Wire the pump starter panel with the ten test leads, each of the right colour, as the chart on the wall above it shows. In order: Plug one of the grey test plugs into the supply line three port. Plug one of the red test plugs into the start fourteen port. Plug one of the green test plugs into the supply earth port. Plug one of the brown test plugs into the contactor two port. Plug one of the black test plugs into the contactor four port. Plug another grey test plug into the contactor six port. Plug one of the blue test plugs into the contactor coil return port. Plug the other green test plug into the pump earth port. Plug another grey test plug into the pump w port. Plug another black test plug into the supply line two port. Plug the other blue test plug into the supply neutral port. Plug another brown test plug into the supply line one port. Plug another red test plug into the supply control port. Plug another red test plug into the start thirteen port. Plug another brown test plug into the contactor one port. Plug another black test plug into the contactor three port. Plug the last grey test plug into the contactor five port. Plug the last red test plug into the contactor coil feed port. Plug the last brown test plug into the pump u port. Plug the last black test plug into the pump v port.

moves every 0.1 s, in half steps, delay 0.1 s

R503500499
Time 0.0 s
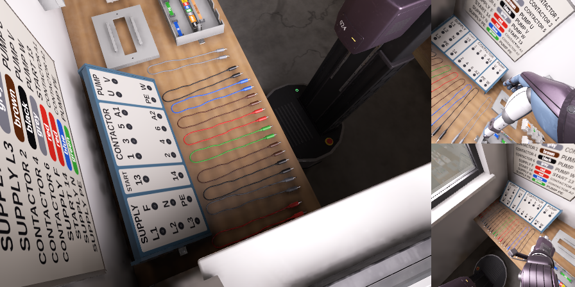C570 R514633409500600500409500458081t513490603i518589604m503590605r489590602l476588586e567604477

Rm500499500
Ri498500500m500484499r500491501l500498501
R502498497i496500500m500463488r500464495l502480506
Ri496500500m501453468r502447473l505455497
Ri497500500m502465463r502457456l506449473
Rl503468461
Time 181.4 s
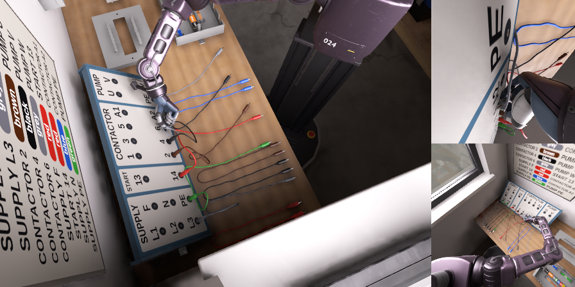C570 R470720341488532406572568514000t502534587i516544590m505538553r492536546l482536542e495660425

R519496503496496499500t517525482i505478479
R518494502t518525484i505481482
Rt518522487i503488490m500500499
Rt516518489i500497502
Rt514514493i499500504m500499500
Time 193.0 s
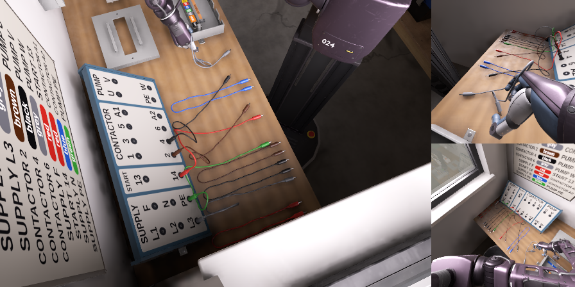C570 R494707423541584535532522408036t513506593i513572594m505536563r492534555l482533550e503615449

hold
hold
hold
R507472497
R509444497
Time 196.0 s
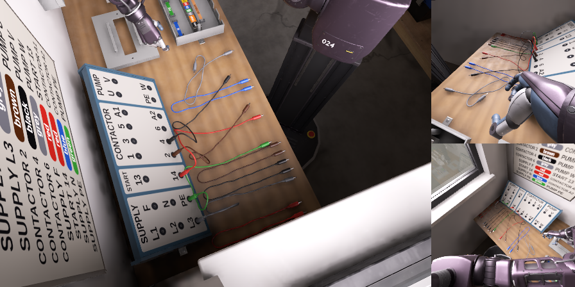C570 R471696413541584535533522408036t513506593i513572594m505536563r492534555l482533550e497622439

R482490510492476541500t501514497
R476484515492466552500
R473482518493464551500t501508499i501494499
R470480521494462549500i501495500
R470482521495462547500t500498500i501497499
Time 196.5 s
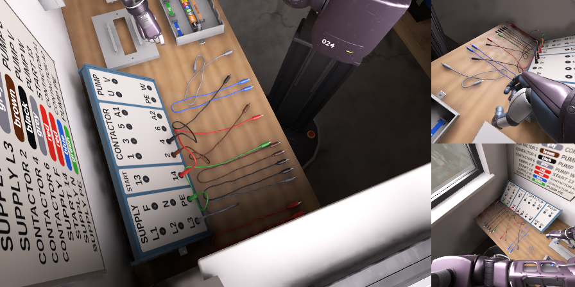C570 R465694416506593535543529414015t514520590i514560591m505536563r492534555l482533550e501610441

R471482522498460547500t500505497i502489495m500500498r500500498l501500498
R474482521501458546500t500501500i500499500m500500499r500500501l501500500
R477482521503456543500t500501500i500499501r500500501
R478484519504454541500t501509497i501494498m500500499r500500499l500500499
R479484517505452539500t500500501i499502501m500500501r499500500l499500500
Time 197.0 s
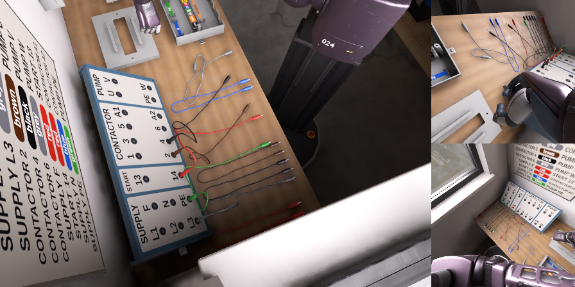C570 R455689422454585526556550434009t514524590i515553591m505536562r492534556l483533550e509600446

R483486515508452539500r500500501
R486486514509452537500r500500501l500500501
R488488514509452537500
R490488512510452535500t500499500
R492490512514450533500
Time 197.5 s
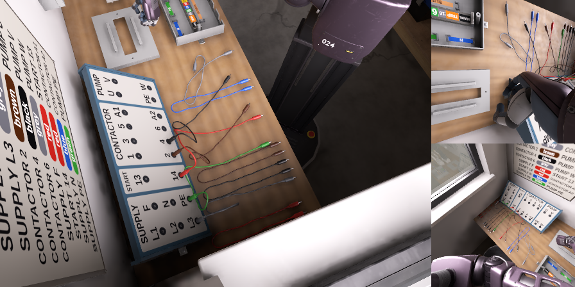C570 R450686425425566507559570460009t514524591i514555591m505536562r492534556l482533550e514596450

R495492511517450533500
R496494509517450533500
R500494507518450531500
R503496507519450529500
R506496506519450529500
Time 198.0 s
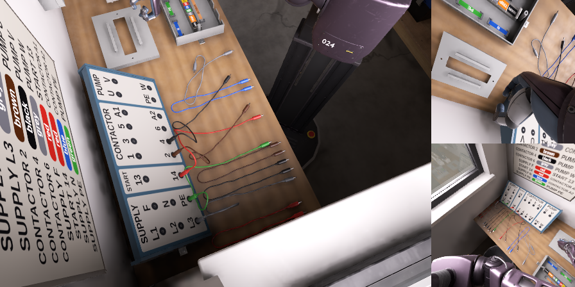C570 R448683427413544478546589494010t514524590i514555591m505536562r492534556l482533550e518595454

R507500504519450529500
R509500504522450529500e486482467
R512502501523450527500e475478447
R514504500525450528500
R516506498525450528500
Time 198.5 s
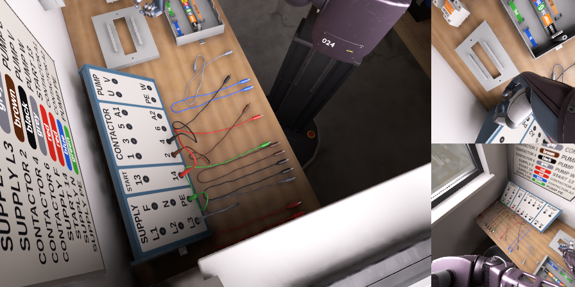C570 R450682428421530447518595525010t514524590i514555591m505536562r492534556l482533550e517591449

R519508500526452527500
R522510500526450527500
R523512498526450527500
R524514497527452528500
R527516496528452526500
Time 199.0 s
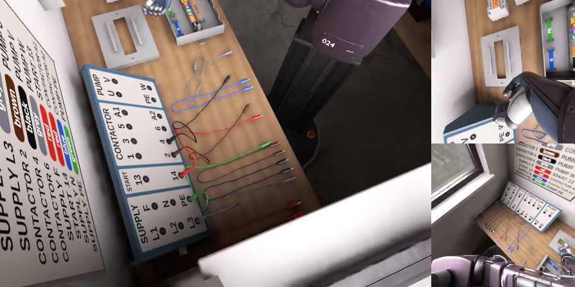C570 R455685428443528423481587545010t514524590i514555591m505536562r492534556l482533550e513592444

R529518495528452526500
R532520495528450526500
R533520493527452528500
R534522492529452529500
R536524493529452529500
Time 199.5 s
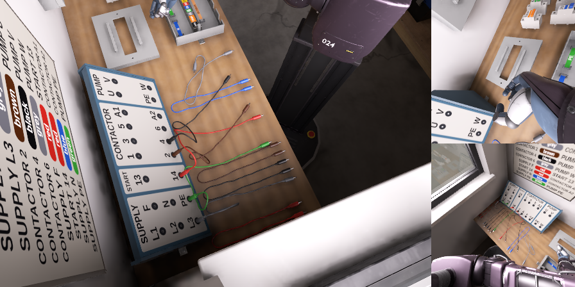C570 R464690427473539412439564547010t514524590i514555591m505536562r492534556l482533550e509597444

R539528492530452527500
R539530492530452527500
R542532492529452529500
R543532490529454529500
R545536489529454529500
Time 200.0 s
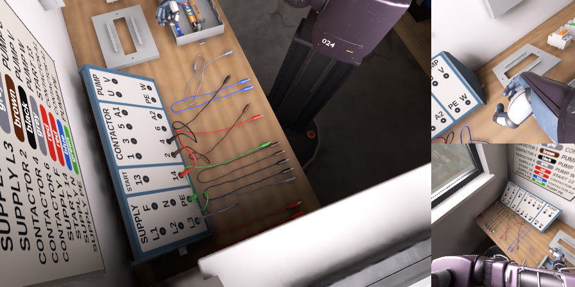C570 R473697426495555417413538531010t514524590i514555591m505536562r492534556l482533550e507602444

R545538489528454530500
R547540488528454530500
R547544488528454530500
R547546488527454532500
R547548488527456532500
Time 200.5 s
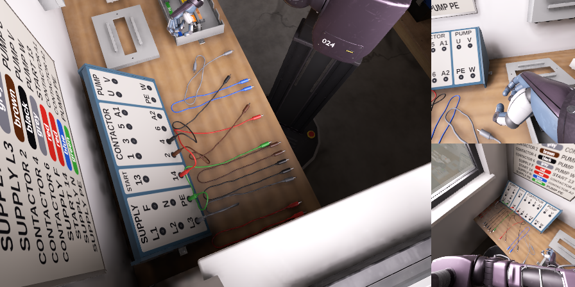C570 R484708424508574434400510500010t514524590i514555591m505536562r492534556l482533550e503610445

R541554489523462527500
R535554490519470522500
R522538493511482512500
hold
hold
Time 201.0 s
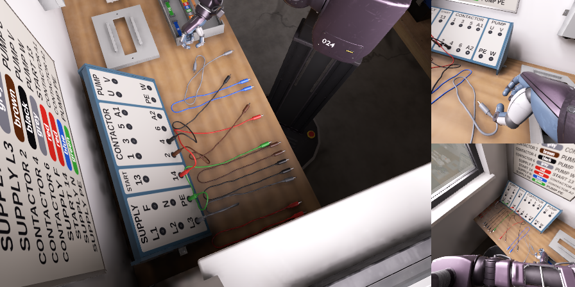C570 R493721422508586450405492471010t514524590i514555591m505536562r492534556l482533550e500623446

hold
hold
hold
R501510488503504488500
R501522477507508476500
R503536466508512469500
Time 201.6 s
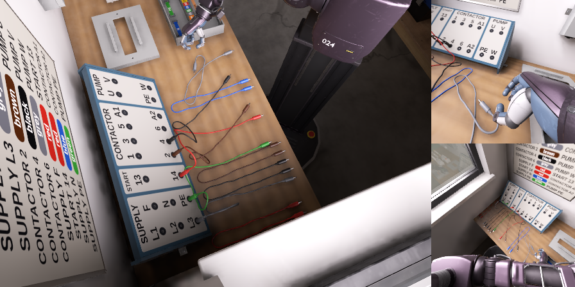C570 R493722422510586451404494471010t514524590i514555591m505536562r492534556l482533550e500622445

R505544463507510471500
R508548467506508480500
R507546476505504489500
R505538484
R504530491t500505500i500495500
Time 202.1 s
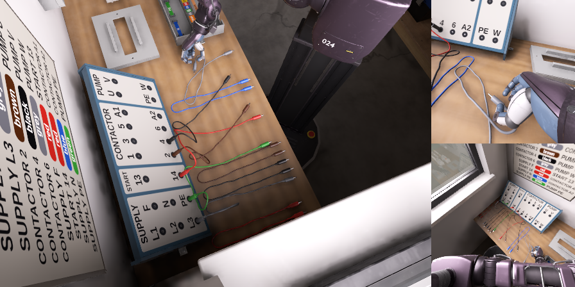C570 R495732415524586454403515479010t514524590i514555591m505536562r492534556l482533550e498627445

R502518494500500500500
R502508497i500495500
Ri500495500
Rt501501498i501496498
Rt502512493i503487492m500500498r500500498l500500498
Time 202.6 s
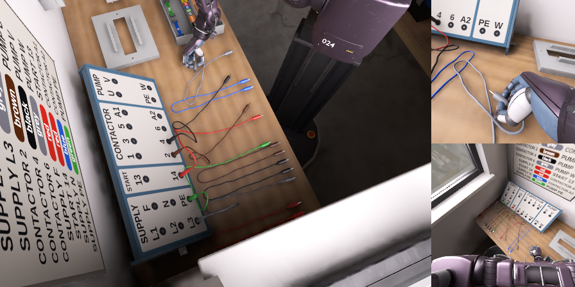C570 R495737414524585454404516479003t514528591i515551592m505536562r492534556l482533550e498632445

Rt503520487i505481485m500500497l501500498
Rt503524485i505478483r500500497
Rt503524484m500500497l501500498
R501496498t504523485i505479484r500500498
R499472494499502497500t503518488i504482488m500500497r500500498l500500498
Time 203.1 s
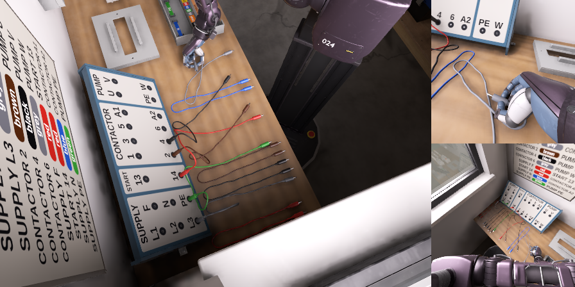C570 R495737414524586454404516479001t514528590i515548592m506537559r492534553l483533547e498632445

R498446492499506490500t502514492i503486491r500500498l500500498
R497434483499516476500t501511494i502489493m500500497r500500498
R495438478499528461500t502513492i503486491r500500498l500501498
R493446471499534451500t502516490i502484488m500500498r500500498
R494456470499532451500t503518488i501482486m500501498r500501498l500501498
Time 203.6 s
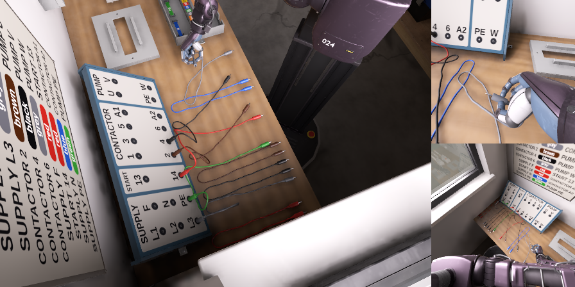C570 R494725411532581451405530489001t514529590i518548592m506537555r492533550l482533545e500618445

R495470475499526461500t504520487i504480484
R498480482502518472500t504522485i504478482l500501499
R499486483500514478500t504523484i505478481r500501499
R499488483500514481500t503520487i505481485m500501499l500501499
R499488483500516481500t502516491i503484489m500501498r500501498
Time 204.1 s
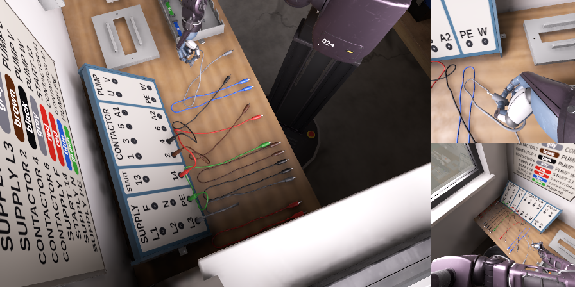C570 R493717405544569443419558507002t515529590i516548592m506538553r492534548l482535543e504611448

R498486477502522472500t501511494i502489493
R499480466500528460500r499501499e525546553
R500478457501534451500m500500501r499501500
R498478453501536451500t502514492i499486490
R498480453501536451500t504516490i499484488
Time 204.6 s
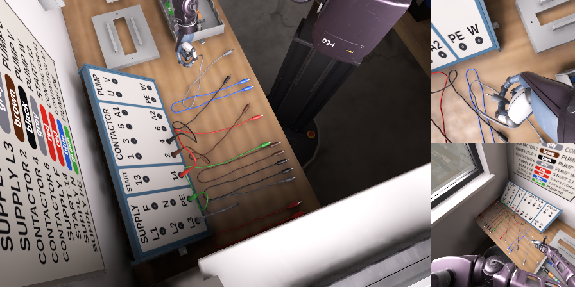C570 R493713399549556433442578523002t513529590i520548592m506539551r491536546l482535542e510619459

R497480450500536452500t504518488i500482486
R498482448502538453500t505521486i503480484
R496484447504540454500t504523485i504479483m500499500
R499486444504540454500t504523484i505478482
R499488440503540456500
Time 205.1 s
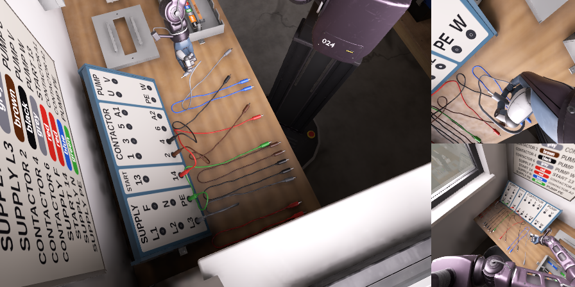C570 R491708387543538418488592537002t515529590i516548592m506538552r491536546l482535542e505624455

R499490437503542456500t504523483
R498492431500542457500t503522485i505479483
R495494427499544458500
R494496422500544460500
R490504417499544461500t503521485i505480483
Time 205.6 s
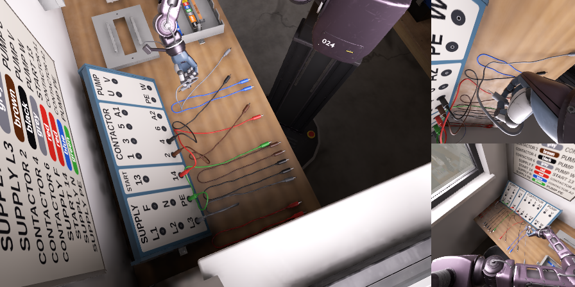C570 R490705368521525405540586532001t515529590i515548592m506538552r491536546l482535542e499632447

R484512412498544463500t503525482i506476480
R474524413498536470500
R464534416497528479500
R461540436498516489500
R463540461
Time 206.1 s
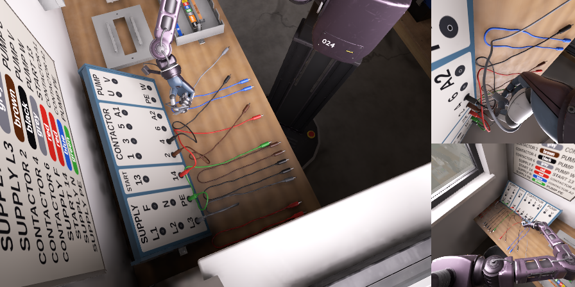C570 R483709349499521402568572515001t514530590i515548592m506538552r491536546l482535542e494643436

R476528482
hold
Rt504524483i506476481
Rt503520487i505479485m500501499
Rt502516491i503483489r500501499
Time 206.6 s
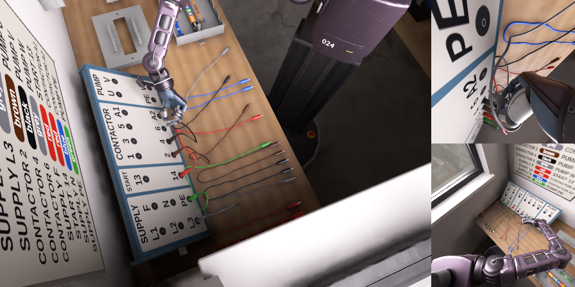C570 R478715344496521402569571513001t514530590i515548592m506538552r491536546l482535542e493649429

Rt502513493i503486492
hold
Rm500499501r500500501
hold
hold
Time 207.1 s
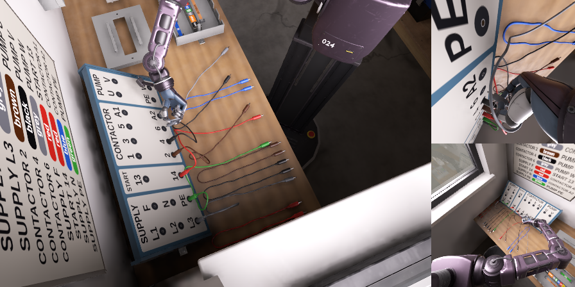C570 R478715344496521402569571513002t514529591i515548593m506538552r491537546l482536542e493649430

hold
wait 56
R501500498
R498504496497498501500
R496506495496498502500
R496506495
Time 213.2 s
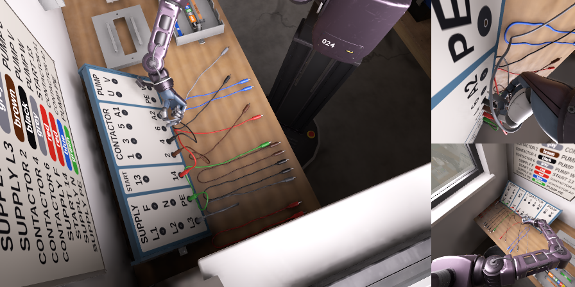C570 R478716343497520402569571512002t514529591i515548593m506538552r491537547l482535542e493649429

R496504495
R498504496
hold
R498502499
R498502499
